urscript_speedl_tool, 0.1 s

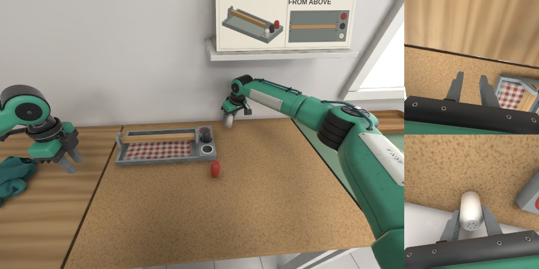R 133 510 687, -14 97 22, -83 0 -56, 40. L -383 407 317, 0 100 0, -7 0 100, 30. Base. Head -5 42. Camera 559, 0 67 74, 100 0 0

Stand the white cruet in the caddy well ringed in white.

speedl(in_tool([0.000, 0.000, 0.000, 0.00, 0.00, 0.00]), a=5) # right
rq_move(190) # right
speedl(in_tool([0.000, 0.000, 0.000, 0.00, 0.00, 0.00]), a=5) # left
rq_move(186) # left
set_base([0.000, 0.000, 0.00])
set_head([0.00, 0.00])
